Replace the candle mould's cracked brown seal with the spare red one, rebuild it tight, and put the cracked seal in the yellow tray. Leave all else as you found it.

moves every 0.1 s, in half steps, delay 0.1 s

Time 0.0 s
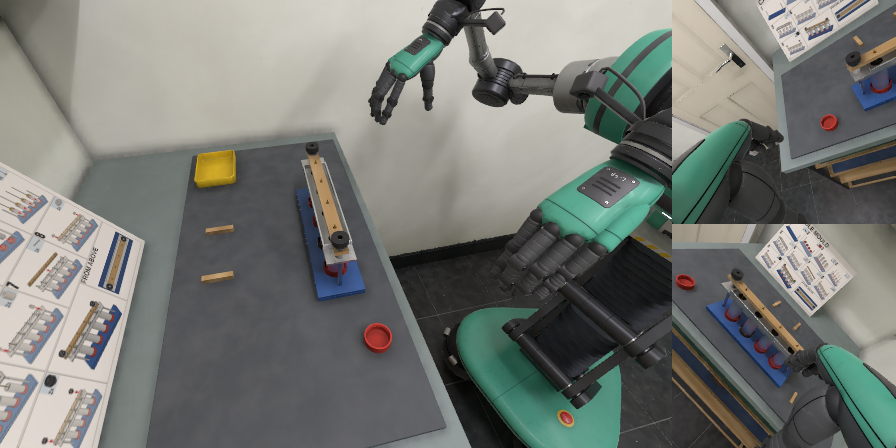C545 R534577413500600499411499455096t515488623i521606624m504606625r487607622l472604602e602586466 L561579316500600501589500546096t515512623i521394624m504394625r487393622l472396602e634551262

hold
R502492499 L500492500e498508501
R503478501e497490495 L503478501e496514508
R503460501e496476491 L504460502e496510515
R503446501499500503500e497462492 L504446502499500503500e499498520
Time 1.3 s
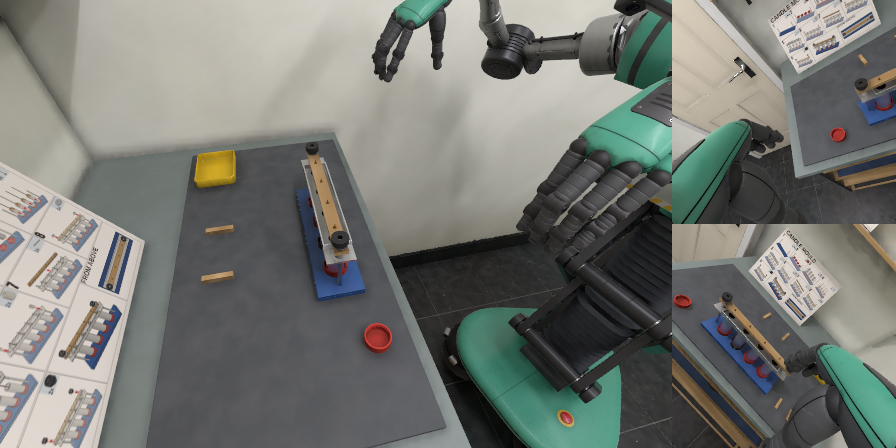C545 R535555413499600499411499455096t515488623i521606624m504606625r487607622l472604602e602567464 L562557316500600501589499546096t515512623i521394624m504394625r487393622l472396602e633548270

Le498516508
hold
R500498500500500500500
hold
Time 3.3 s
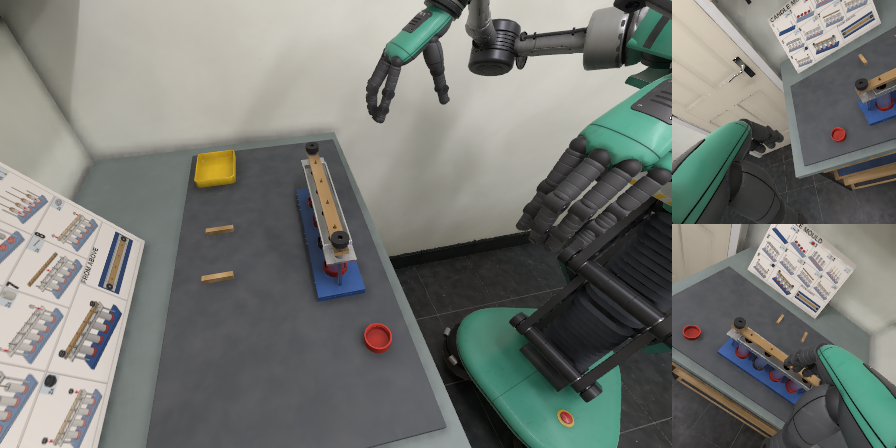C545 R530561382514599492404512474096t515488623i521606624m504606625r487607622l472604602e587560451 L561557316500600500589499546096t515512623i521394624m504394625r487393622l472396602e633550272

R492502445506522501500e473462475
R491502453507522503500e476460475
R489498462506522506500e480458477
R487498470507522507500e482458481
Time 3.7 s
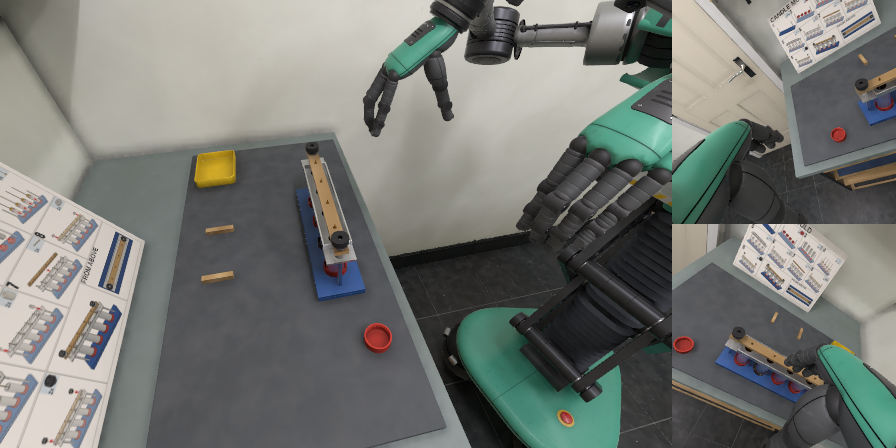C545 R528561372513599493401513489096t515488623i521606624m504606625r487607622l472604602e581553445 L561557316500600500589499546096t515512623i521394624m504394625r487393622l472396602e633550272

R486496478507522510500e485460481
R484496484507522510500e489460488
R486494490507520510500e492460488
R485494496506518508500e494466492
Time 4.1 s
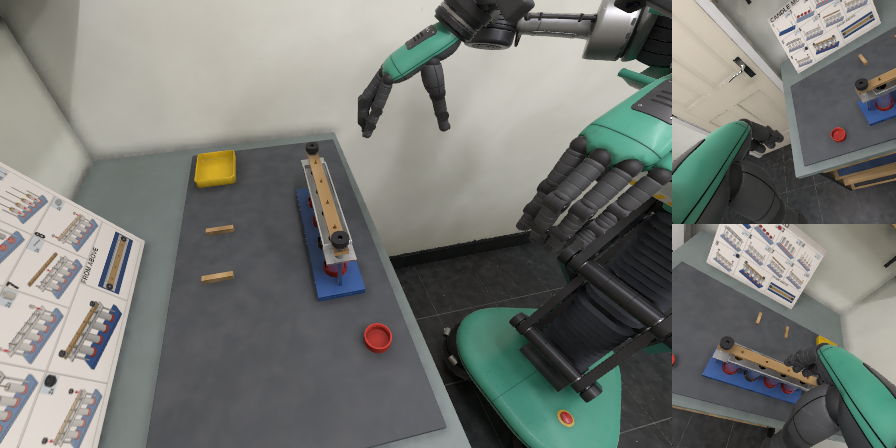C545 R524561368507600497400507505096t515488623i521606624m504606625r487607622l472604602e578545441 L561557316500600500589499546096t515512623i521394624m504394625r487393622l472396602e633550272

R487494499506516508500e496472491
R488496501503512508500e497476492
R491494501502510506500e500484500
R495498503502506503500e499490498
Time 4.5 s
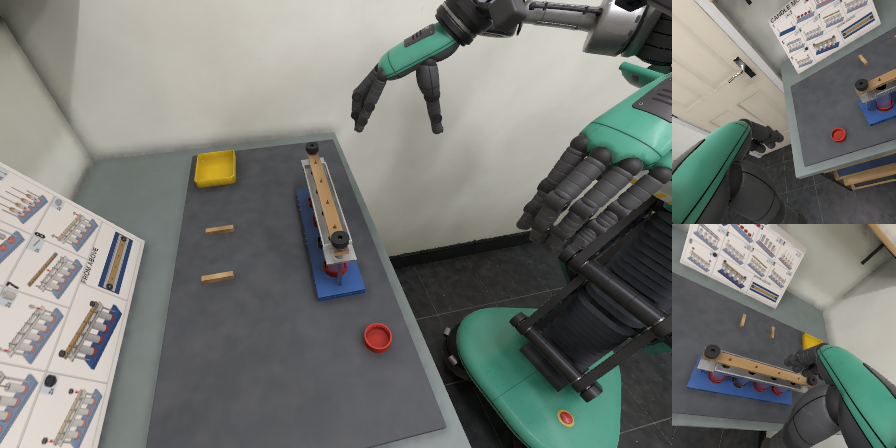C545 R522560368501600499401501515096t515488623i521606624m504606625r487607622l472604602e577538439 L561557316500600500589500546096t515512623i521394624m504394625r487393622l472396602e633550272

hold
hold
hold
hold
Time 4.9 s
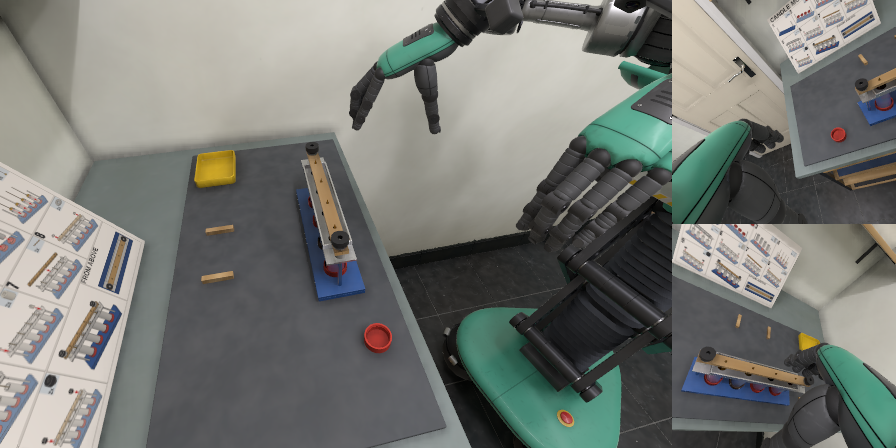C545 R521560368500600500401500517096t515488623i521606624m504606625r487607622l472604602e577537439 L561557316500600501589499546096t515512623i521394624m504394625r487393622l472396602e633550272

hold
B502498498
B508493492
B516485485
B523478477
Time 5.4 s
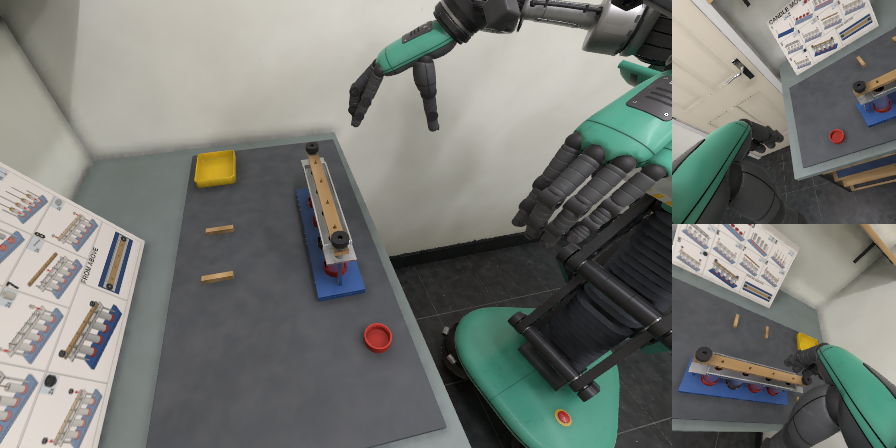C545 R520559370500600500402500518096t515488623i521606624m504606625r487607622l472604602e576537440 L559557318500600501589500545096t515512623i521394624m504394625r487393622l472396602e631550273

B528472472
B533468466
B536465463
B537463461
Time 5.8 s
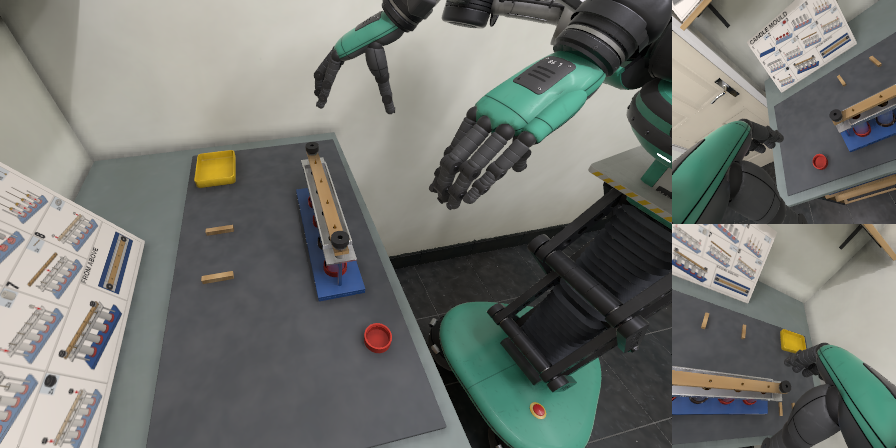C545 R504560388500600500404500526096t515488623i521606624m504606625r487607622l472604602e568537452 L539557333500600501593499538096t515512623i521394624m504394625r487393622l472396602e610550281

B537463462
B536465464
B533468467
B529472471
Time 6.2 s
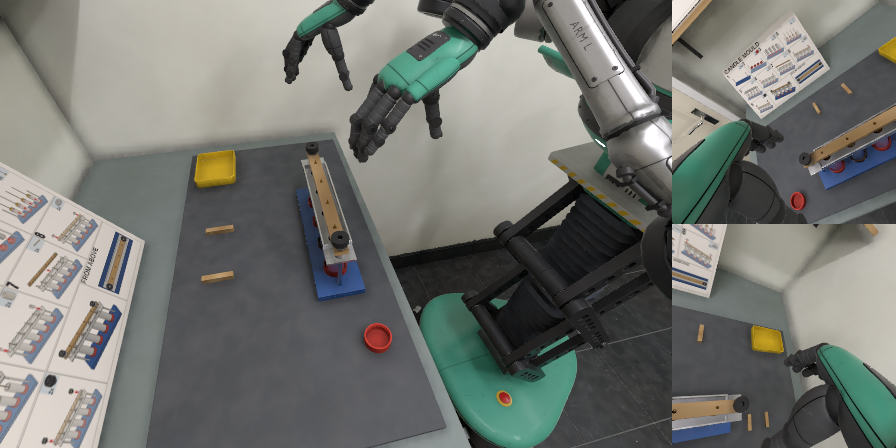C545 R488560413501600500407500536096t515488623i521606624m504606625r487607622l472604602e558537469 L517557354501600500596499528096t515512623i521394624m504394625r487393622l472396602e582550295

B523478477
B515486484
B507493492
hold
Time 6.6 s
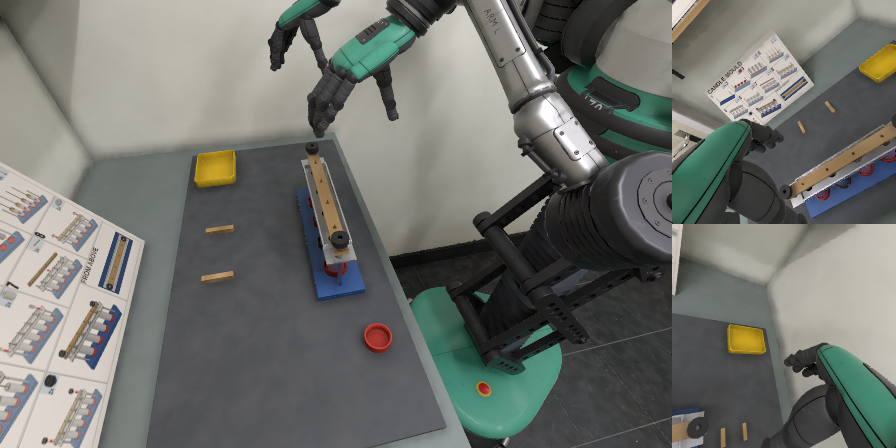C545 R480561427501600500409501542096t515488623i521606624m504606625r487607622l472604602e553537481 L506558367501600500597499522096t515512623i521394624m504394625r487393622l472396602e566550305

hold
hold
hold
hold
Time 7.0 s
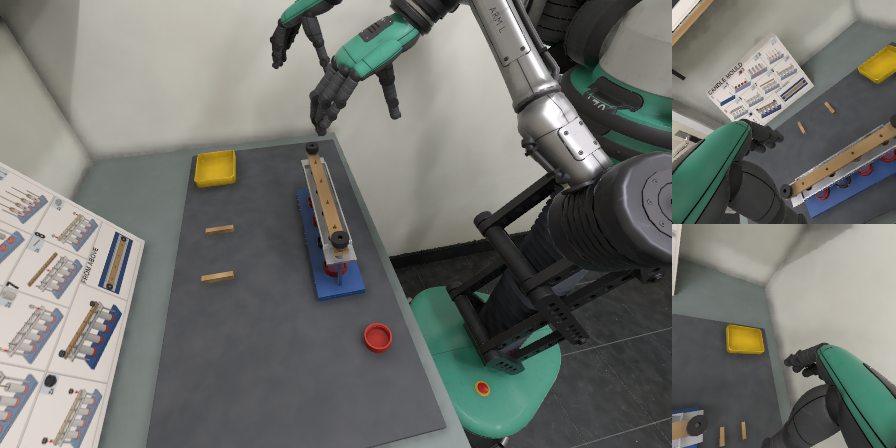C545 R481560427500600500409500542096t515488623i521606624m504606625r487607622l472604602e553537481 L507557366500600500598500522096t515512623i521394624m504394625r487393622l472396602e565550306

hold
hold
hold
hold
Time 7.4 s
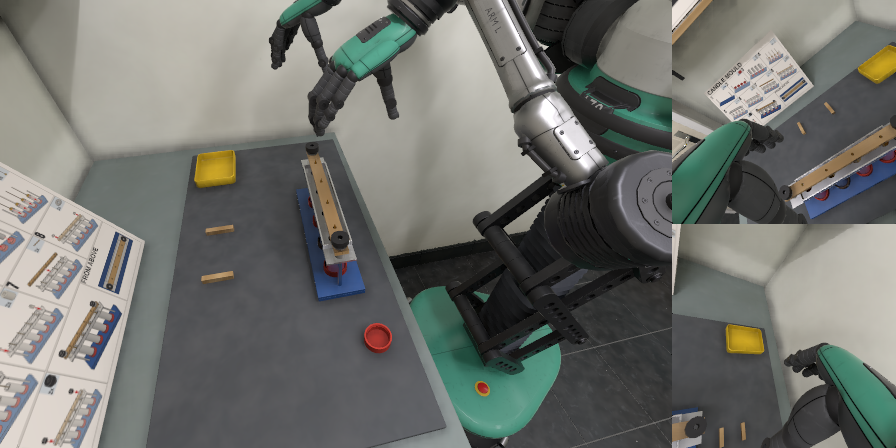C545 R481560427500600500409500542096t515488623i521606624m504606625r487607622l472604602e553537481 L506557367501600500598499522096t515512623i521394624m504394625r487393622l472396602e565550306

Li501500500r500505501
Lm501500500r500528499l501515506
Li502500500m502500500r501560477l505546502
Lr502557452l507562477
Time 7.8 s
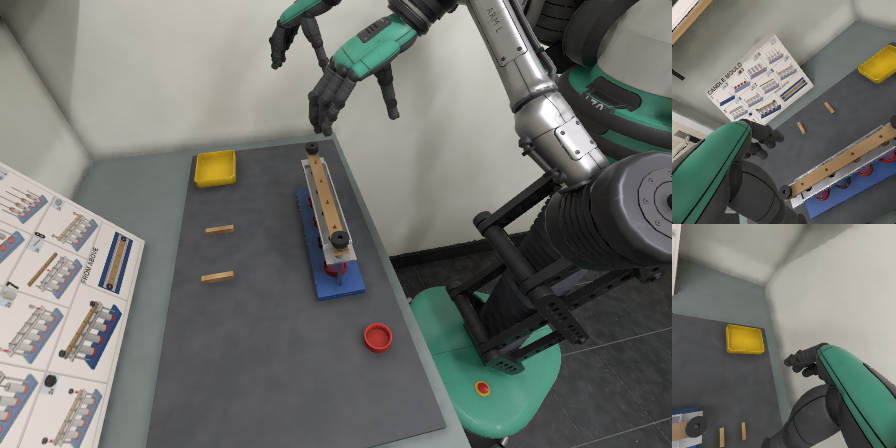C545 R481560427500600500409500542096t515488623i521606624m504606625r487607622l472604602e553537481 L506557367501600500598499522096t515512623i522394624m505394625r487414622l473406607e565550306

Lr505531449l506545454
Ll504516459
Ll501501482
hold
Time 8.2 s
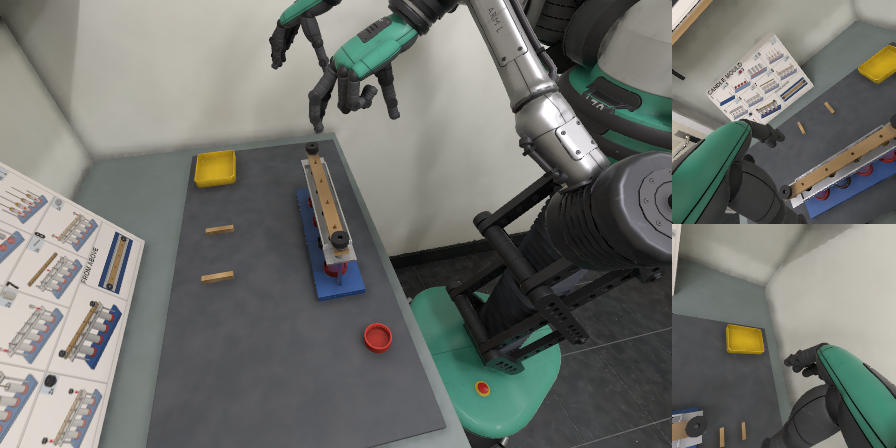C545 R481560427500600500409500542096t515488623i521606624m504606625r487607622l472604602e553537481 L506557367500600500598499522096t515512623i523394624m506394625r490460568l478462563e565550306

Lr500500499l501500498
Ri501500500r500495501
Rm501500500r500472499l501485506
Ri502500500m502500500r501440477l505454502 Ll500500499
Rr502443452l507438477
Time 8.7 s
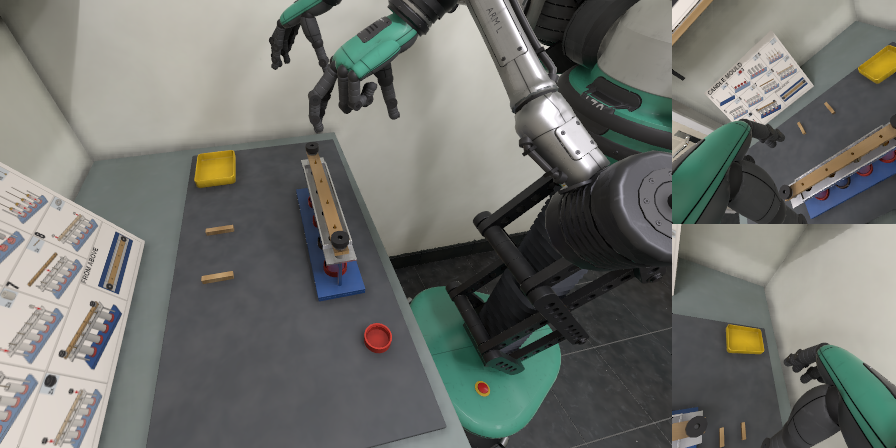C545 R481560427500600500409500542096t515488623i522605624m505606625r487586622l473594607e553537481 L506557367500600500598499522096t515512623i523394624m506394625r490460566l479462561e565550306

Rr505469449l506455454
Rr502494470l504484459 Ll500499499
Rr500500493
Rr500500498l501500497
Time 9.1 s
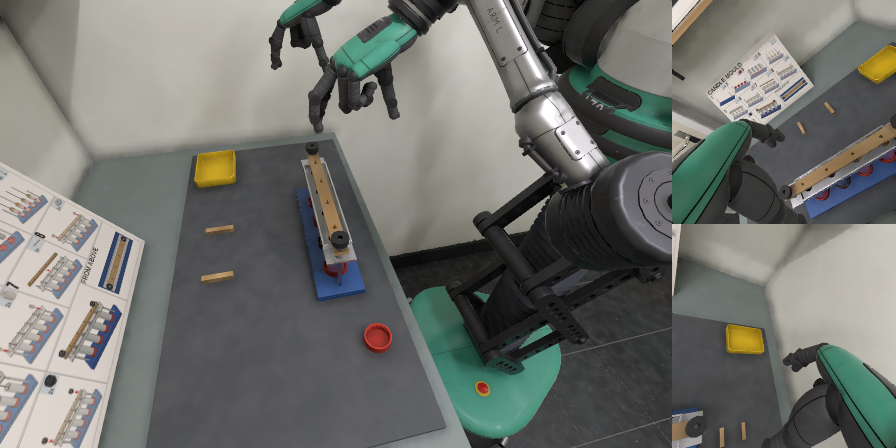C545 R481560427500600500409500542096t515488623i523606624m506606625r490540568l478538563e553537481 L506557367500600500598499522096t515512623i523394624m506394625r490460566l479461560e565550306

R501500497500502500500t500504501i500493501m500496500r500500498l501500498 L500500500500502500500t500496501i500507501m500504500
R503504493500508500500t500510501i500487501m500490500 L499500496500510500500t500490501i500513501m500510500e504496485
R506510484500516500500t500511501i501486501m500488500 L499502491500520500500t500489501i501514501m500512500e509492470
R509518470500530500500t500513500i501489500m500488500 L498506482500536500500t500487500i501511500m500512500e516494456
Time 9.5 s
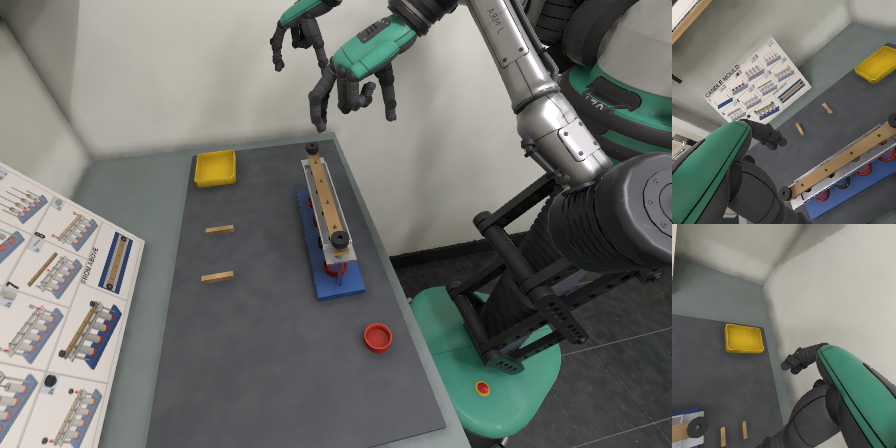C545 R481560426500600500411500545087t515495624i523595626m506599625r490540567l479539560e552537481 L506557366501600500598499518087t515505624i523405626m506401625r490460566l479461560e565550305

R512526456500544500500t500512500i500489500m500488500 L497510478500552500500t500488500i500511500m500512500e522508449
R515532444501556502500t500512500i500489500m500488500e460492433 L494510473500566500500t500488500i500511500m500512500e528520445
R516540441501560502500t500513500i500489500m500488500e460482426 L493512471500574500500t500487500i500511500m500512500
R515544447501556502500t500511500i500494500m500488500e468472430 L493512468500578500500t500489500i500506500m500512500
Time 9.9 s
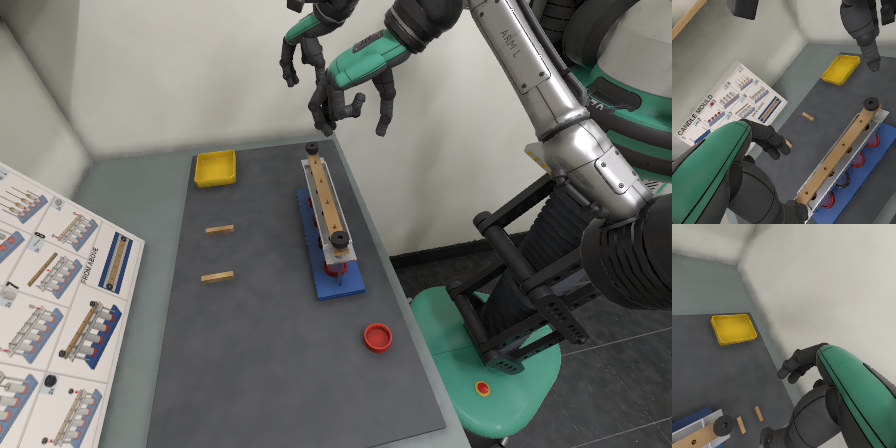C545 R484566417500600500429500571057t515510624i524580626m506584625r490540567l479539560e546538472 L505559362501600499598499481057t515490624i524420626m506417625r490460566l479461560e569551296

R513552458500544500500t500509500i500494500m500495500e478476445 L494514470502578499500t500491500i500506500m500505500
R508556473500530500500t500502500m501495500e486480461 L494512470503578501500t500498500m500505500
R504558485500518500500t500498500i500499500m501500500e493488478 L493512471503576501500t500502500i500501500m501500500
R502554496t500506499i499496499m500495499r500500499l500500499e498486489 L493512471500578500500t500494499i499504499m500505499r500500499l500500499
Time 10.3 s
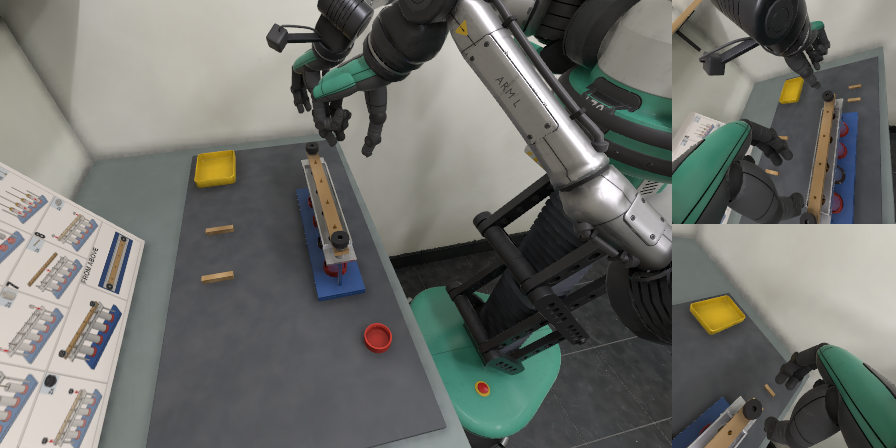C545 R486577409500600500452500587040t515519624i524573626m506574625r490540567l479539560e541533461 L504562356500600500574500433039t515481624i524427626m506426625r490460566l479461560e573555289

R502546499t500501500i500499500m500499500e501490497 L493514471500578500500t500499500i500501500m500501500l501500500
R500528500t500505500i500497500m500497500e502488499 L493508471500578500500t500495500i500503500m500503500
R503520501t500499500i500501500m500501500e500498500 L494514470500578500500t500501500i500499500m500499500l500500501
Re500498500 L494512470500578500500
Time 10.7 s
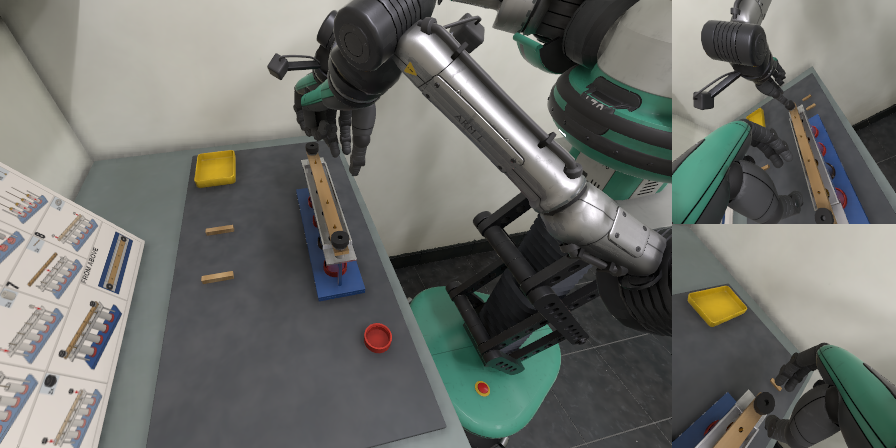C545 R486585409500600500453500588034t515522624i524571625m506572625r490540566l479539559e541531459 L503564350501600500530500404034t515478624i524429625m506428625r490460566l479461559e572555291

Ri500502500m500501500 L493514471500578500500i500498500m500499500
R500498500 L493510471500578500500
L495518474498574501500e475446548
L497526478498564501500e480446542
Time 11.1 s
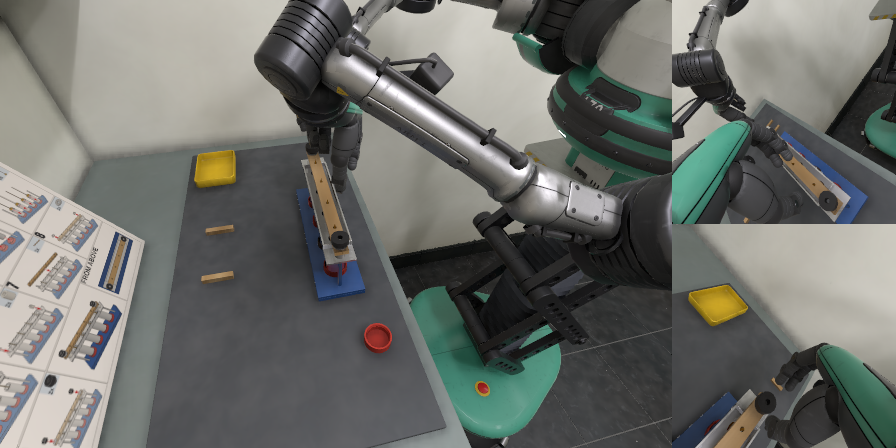C545 R486586409500600500453500588037t515521624i523573625m506573625r490540566l479539559e541530459 L501567344501600501476501403037t515479624i523427625m506427625r490460566l478461560e567549300

L496536479498550501500e487458535
L497552485500532500500e491484523
L497562492500518500500e498504508
L498562497e502516499
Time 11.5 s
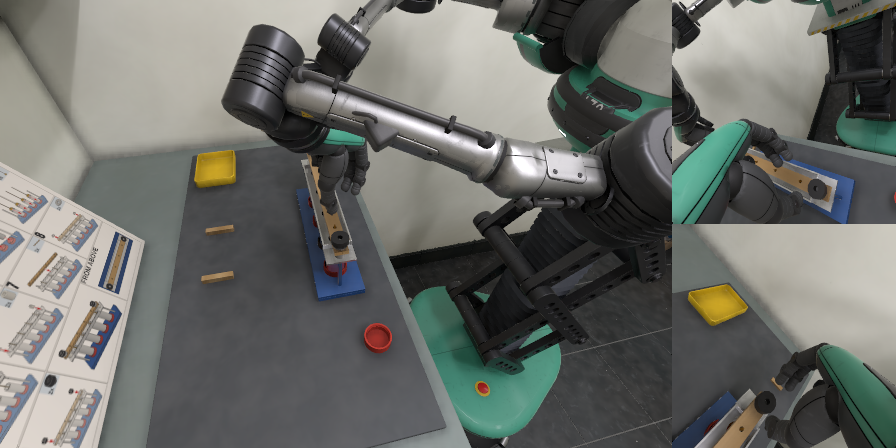C545 R486586409500600500453500588037t515521624i523573625m506573625r490540566l479539559e541531459 L501576341500600500448501414037t515479624i523427625m506427625r490460566l478461560e564541307

L502554499
L502538499
L502522499
L500508500
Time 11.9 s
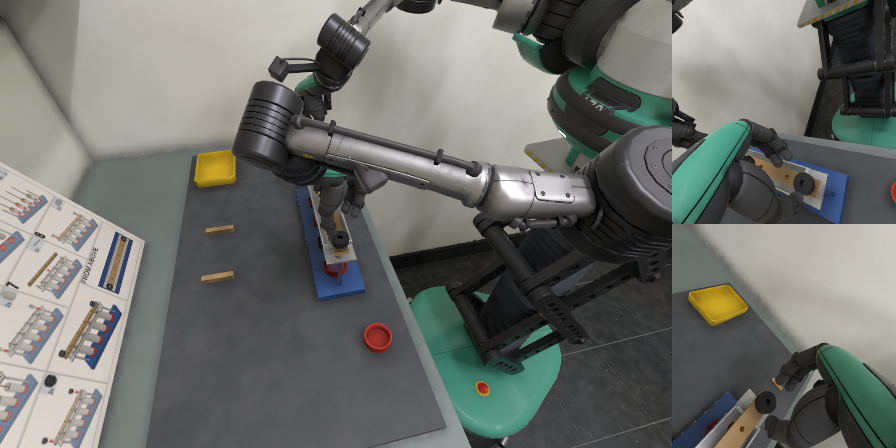C545 R486586409500600500453500588037t515521624i523573625m506573625r490540566l479539559e541531459 L501585340500600500446500416037t515479624i523427625m506427625r490460566l478461560e564545306

hold
hold
hold
R500504500500502500500 L500504500
R499510503 L500510500
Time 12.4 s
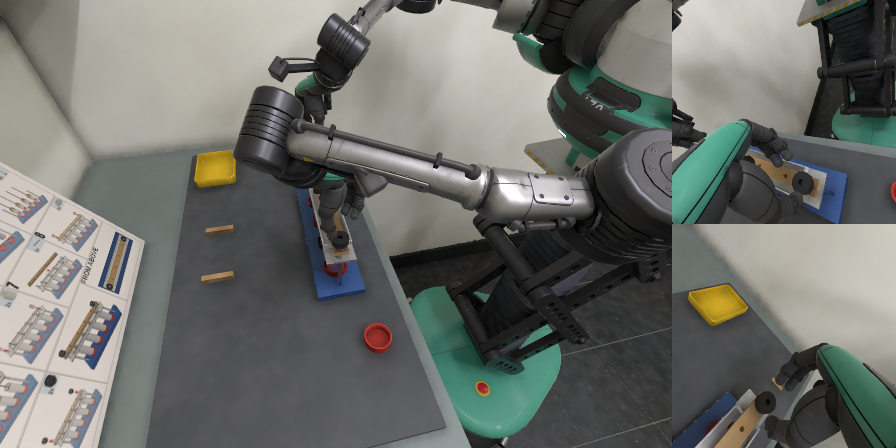C545 R486586409500600500453500588037t515521624i523573625m506573625r490540566l479539559e541531459 L501586341500600500447500415037t515479624i523427625m506427625r490460566l478461560e564546306

R499520503 L498522501
R498528504 L499530503501500502500
R498534504 L499534503
R498532504 L498530501
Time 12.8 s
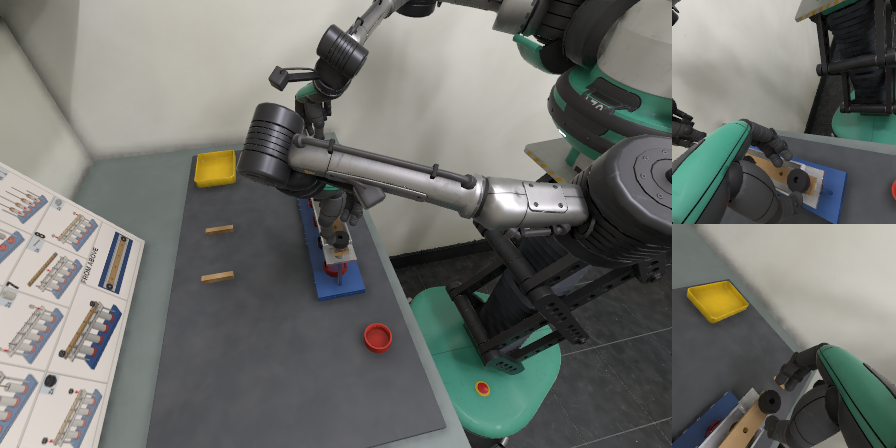C545 R485590410500600500454500589037t515521624i523573625m506573625r490540566l479539559e541532459 L500591341500600501447500415037t515479624i523427625m506427625r490460566l478461560e564547306

R499524503 L498524501
R499516503 L501516502503498501500
R500508500498500501500 L501508502
L502502499500500500500
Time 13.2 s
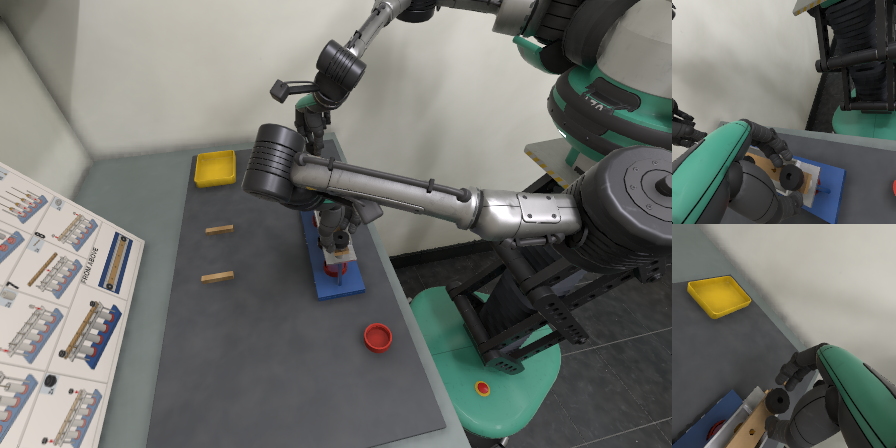C545 R485595410500600500454500589037t515521624i523573625m506573625r490540566l479539559e541535459 L500595341500600502447501415037t515479624i523427625m506427625r490460566l478461560e564550306

L500500500
hold
hold
Rt500505500i500495500m500495500 L500498500500498500500t500495500i500505500m500505500
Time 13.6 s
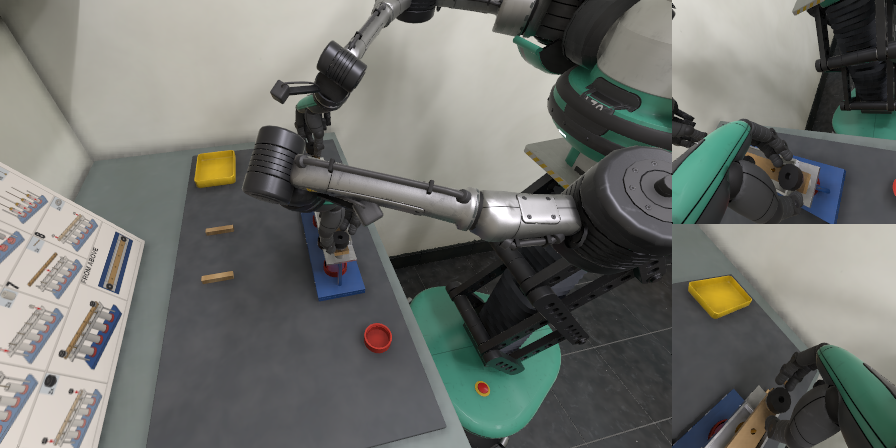C545 R485595410500600499454500589037t515521624i523573625m506573625r490540566l479539559e541535459 L500596341500600501447501415037t515479624i523427625m506427625r490460566l478461560e564550307

Rt500511500i500489500m500489500 Lt500489500i500511500m500511500
R501498502500498500500t500503500i500499500m500499500 L502500499500498500500t500497500i500501500m500501500l501500500
R501500502500494500500t500508499i500497499m500497499r500501499l500501499 L502500499500494500500t500492498i500503499m500502499r500499499l501500498
R500500500500482500500t501515496i499494498m499494497r500500497l501500497 L501500502500482500500t501485496i499505498m500504498r500500497
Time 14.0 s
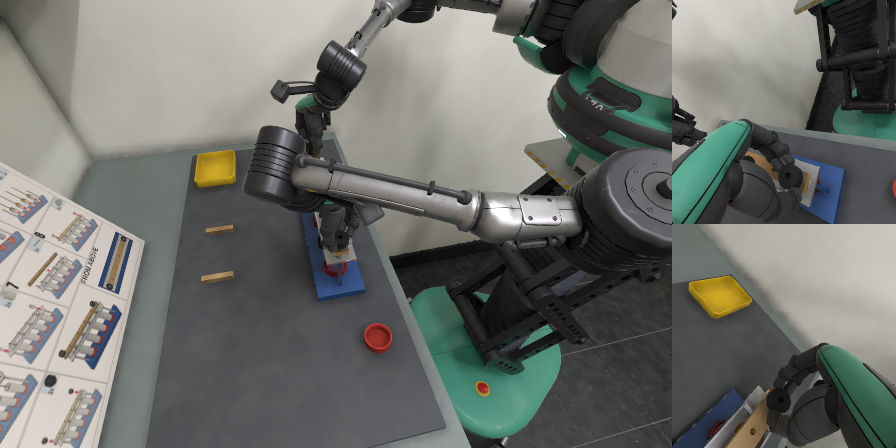C545 R485595410500600499453500588027t515526624i524568626m506568625r490540566l479539559e541535460 L500595341500600501448501415027t515474624i524432625m506433625r490460566l479461560e564550306

R500500500500466500500t502519495i499491498m499491497l501500497 L501500502500466500500t502482495i499508498m500507497r500500497l500500497
R501498502500438500500r500500497l501500497e522490550 L501498502500440500500r500500497
R501498502500414500500t501518494i499491497m500491497r500500497l500500498 L501498502502414499500t503481495i499509498m500507498r500500497l501500498e555528406
R501500502500400500500t499518494l500500498 L501498502503400501500r500500497l501499498
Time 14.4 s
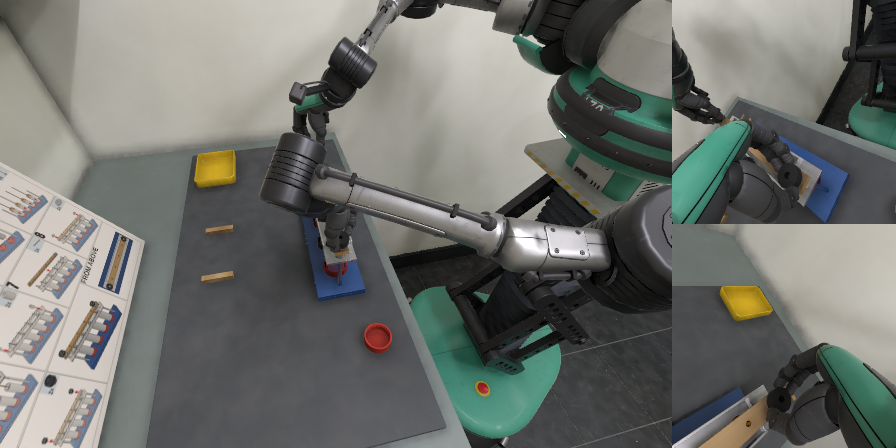C545 R485595410500600500428500570022t517529624i523566625m505566624r491540562l479539556e543534465 L500596341500600500476500403022t513472624i524434625m506435624r490460562l479461557e568554298

R500500500500398500500t498518494r500500497l500500498 L501498502503398501500t504487497i499505499m499504499r500500497l501499498
R500500500497398499500i499491498l500501498 L502500503503398501500t504486496i499507498m499505498r500499497l500500498
R500500500497400499500e549506563 L501498504502400499500t504483495m499506498l500500498e549494441
R500500500498414501500r499501498l500501498 L501498504503414501500t504481495i498508498r500499498l500500498
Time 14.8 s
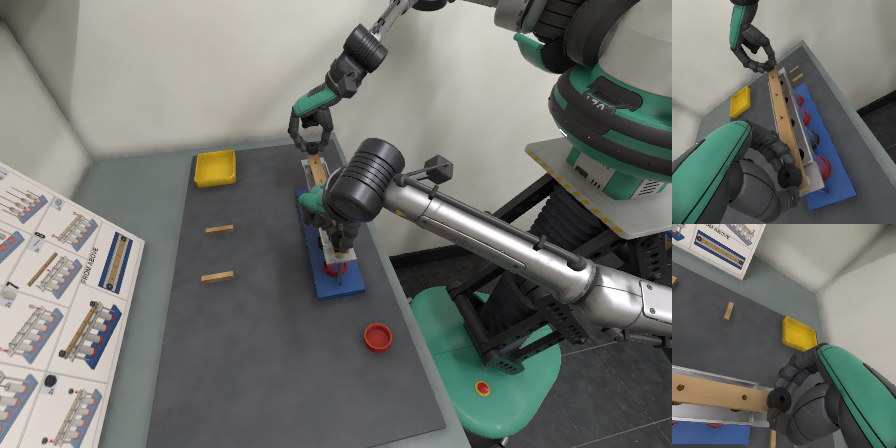C545 R485595410500600500400500507022t516529624i524565625m505566625r491540559l479540553e552534480 L500596341499600501545501410022t514472624i524435625m506435624r490459559l479460554e580557281

R500500500498434501500 L499498503503434501500t505481494m500506498l500499498
R500500500498464501500 L499498503503464501500r499499499
Rm501492497r500501499l500501499 L498498504500486500500r499499499l500499499
R500500500500498500500
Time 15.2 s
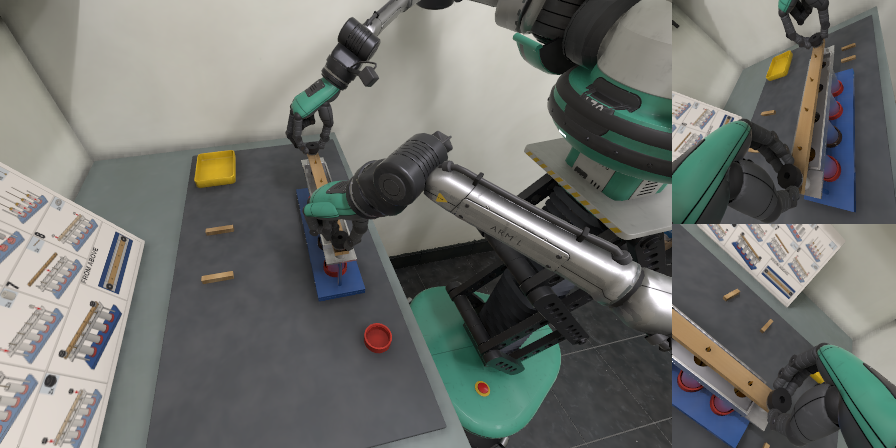C545 R485595410499600500405499469022t515529624i524565625m505566625r490541557l479541552e558535487 L500595341499600502575502434022t514472624i523434625m506435624r490458557l478459552e586556274

hold
Rr500502499
R500500500499488498500t500517495i499493498m500492498 L499498503500488500500t504483495m500505498r500499499
R500500500499466498500t500516495m500493498 L499498503500466500500
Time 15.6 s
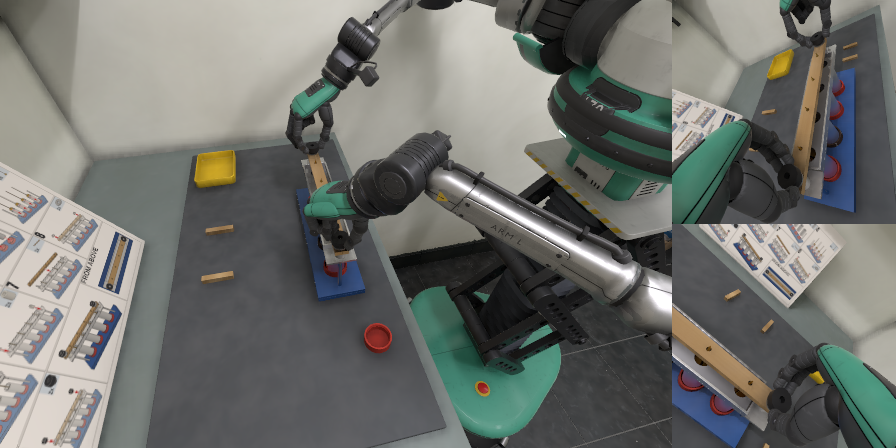C545 R485595410499600500405499469022t515529624i524565625m506566625r490542556l478542551e558535487 L500595341499600502576502435022t514472624i523435625m506435624r490458556l478458551e586556274

R500500500501442497500t500515496 L499498503499442498500t504485496i499507498m500504498
R500500500500424500500t501514496i499494499 L498498504501424497500i500506498e493514512
R500500500500414500500m500493498 L498500504501414497500t505486496
R500500500498410501500t501514496i499495499m500494498 L498500504500410500500m500504499
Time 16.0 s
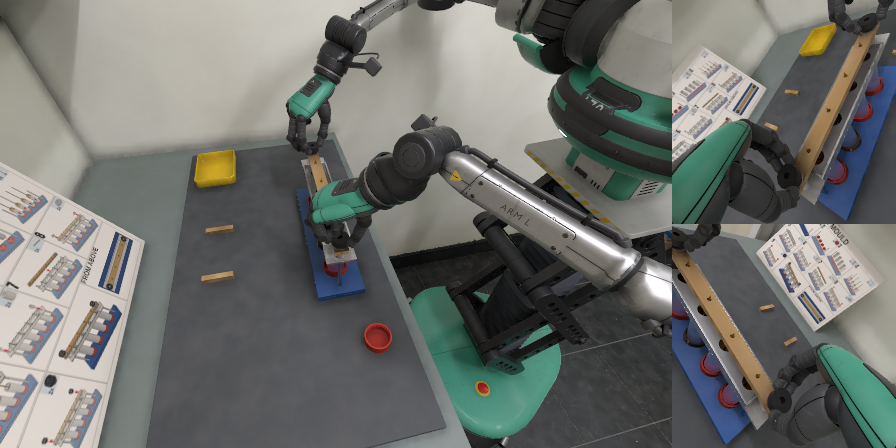C545 R485595410500600500426500433022t514528624i524565625m506566625r490543556l478542551e559536488 L500596341500600502596501471022t514472624i524435625m506435624r490457556l478458551e586556274

R500500500499408498500 L498500504500408500500
R500500500499404498500 L498498504499404498500
R498500501500392500500 L497500502499394498500t505487497e444494567
R498500501498384501500 L497500502498386497500
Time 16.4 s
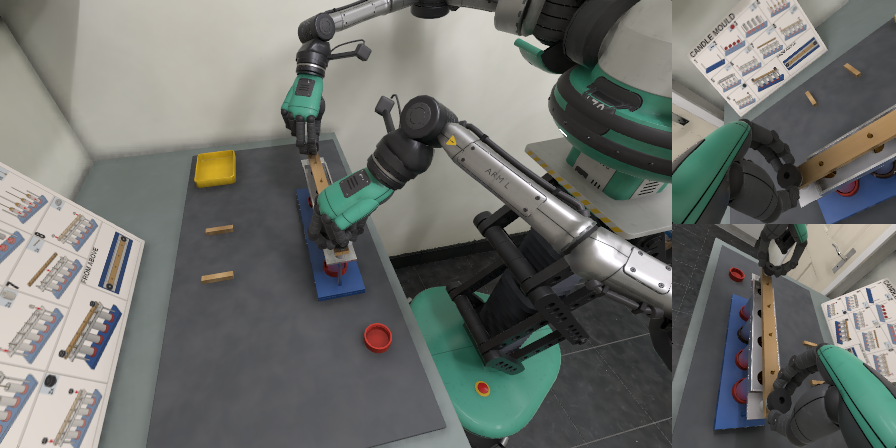C545 R485595410500600500480500402022t514528624i524565625m506566625r490543556l478542551e555539484 L500596341499600502594500534022t514472624i524435625m506435625r490457556l478458551e580559281

R498498501499380498500 L497500502498380497500e437492597
R500498500499384498500 L497500502499384496500e445478594
R500498500502402499500 L497500502498402497500e454458582
R500496500502428499500 L497500502498430497500e468448557
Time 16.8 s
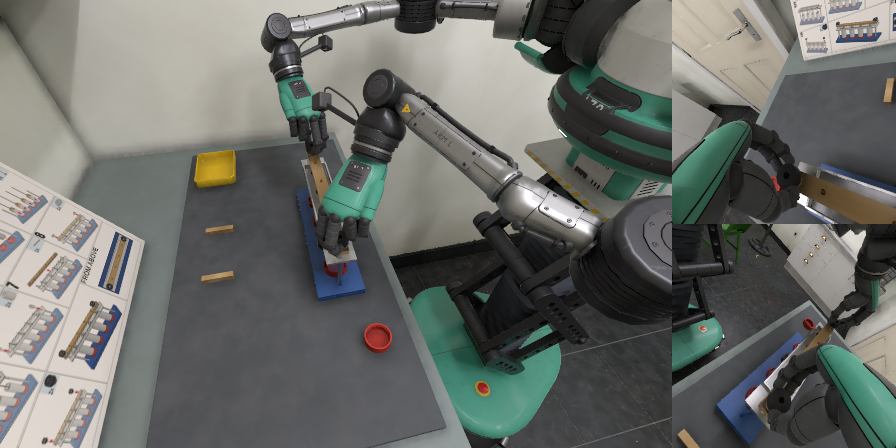C545 R485595411500600498556499417022t515528624i524565625m506566625r490543556l478542551e544543466 L500596341499600502543498590022t514472624i524435625m505435624r490457556l478458551e569557298

R500496500503462501500 L498500501497462499500
R500498500503486501500
L497500499499496498500
hold
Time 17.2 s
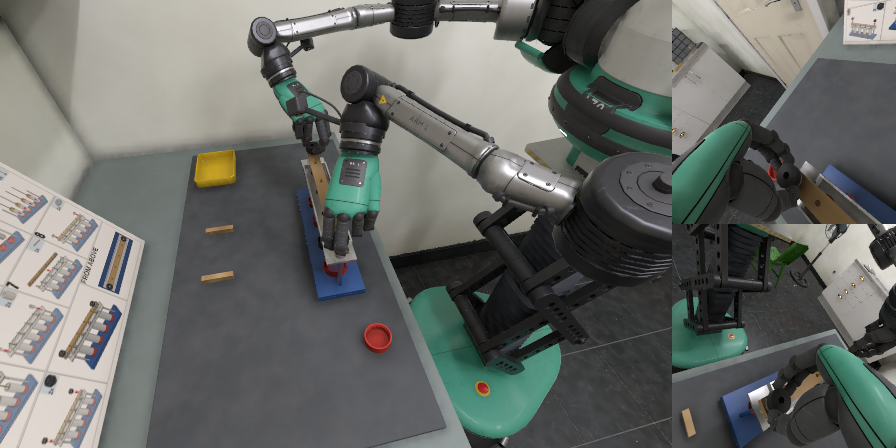C545 R485595411500600499574499433022t515528624i524565625m506566625r490543556l478542551e540542456 L500596341498600501520499598022t514471624i524434625m505434625r490457556l478458551e565551305

hold
R500498500502502499500t501512497m500495498 L497500499500502500500t505488497i499505499e497488499
R500498500502506499500t500506499i500498499m500498499 L497500499500506500500t502495499i499502500m500502500e498482494
R500498500500518500500t500499500i500501500m500501500 L497500499500518500500t500501500i500499500m500499500e502476484
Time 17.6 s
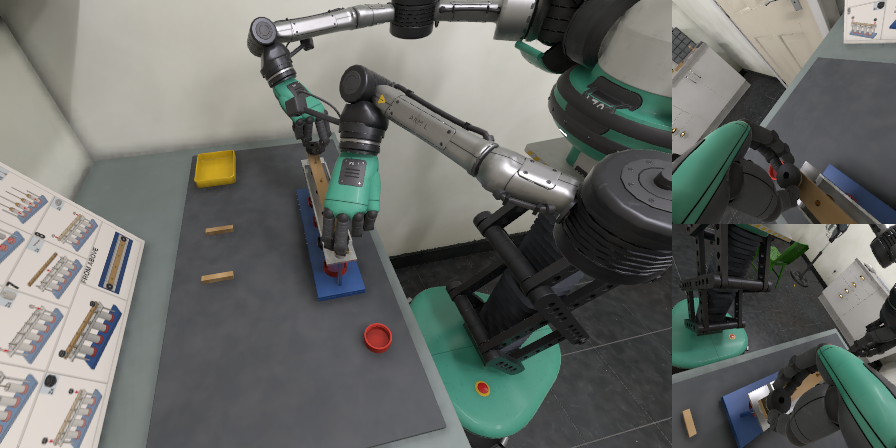C545 R485595411500600499574499432023t515528624i524565625m506566625r490543556l478542551e540542456 L500596341499600501520499598022t514472624i524434625m505434625r490457556l478458551e565550305

R500498500500534500500 L497500499499536498500e507468471
R500498500500566500500t500499500i500502500m500502500e528494575 L497500499497566499500t500502500i500498500m500498500e519462446
R501500502500592500500t500498500i500502500m500502500 L500498500498592501500t500502500i500497500m500498500
R502500503500608500500t501497500i500504500m500504500 L503498498498608501500t500503500i500496500m500497500
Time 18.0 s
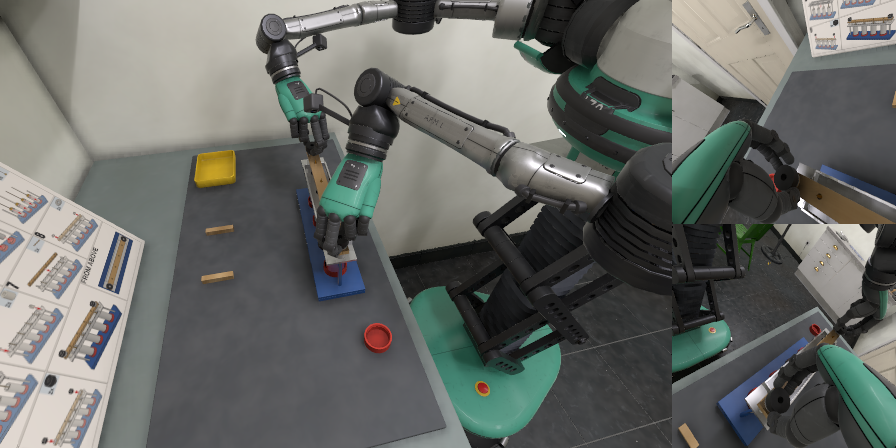C545 R485595410500600500548500412027t514525624i524567625m506568625r490543556l478542551e542542463 L499596341499600501551500586027t514474624i524433625m505432625r490457556l478458551e566544299

R504500502500612500500t501496500i500506500m500504500r500498504l500500503e564486599 L503498498498610501500t501505500i500496500m500496500r500500503l500501501
R503498501499612503500r500499504l500499503 L501498497498610501500m501497500r500501504l501502505
R502498499499608503500t500498500i500502500m500502500r500498507l501498506 L501498497500608500500r500502507l500501504
R500500500498600501500l500499503 L501498497500602500500i500499500r500501504l500501503
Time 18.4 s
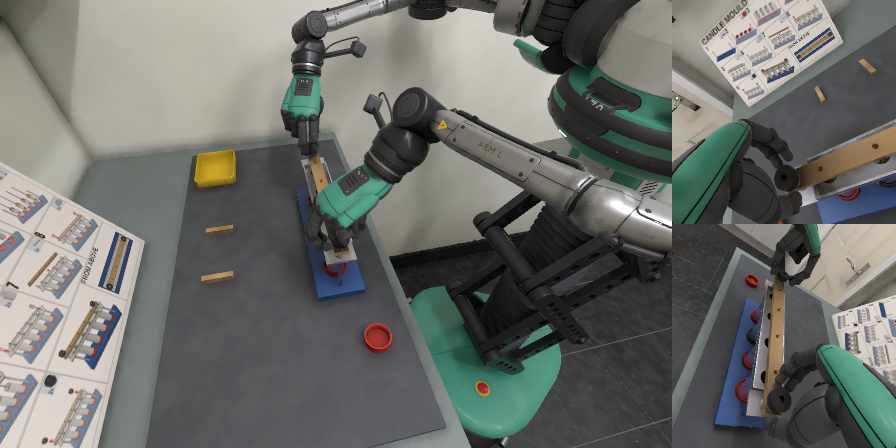C545 R485595411500600500475500403036t515522624i524573625m506572625r490542559l478541554e553540482 L500596341499600501596500528036t514479624i524428625m506428625r490458559l479460554e576543282

R500500500498594501500r500500503l500500503 L498498497499594503500r500499503l500500502
R500500500499590503500r500500502l500500502e517478515 L499498498501590502500r500500502e527502475
R500498500501590502500r500500502e505490504 L498500497501588502500r500500502l501500502
R500498500501590502500 L498498497501590502500
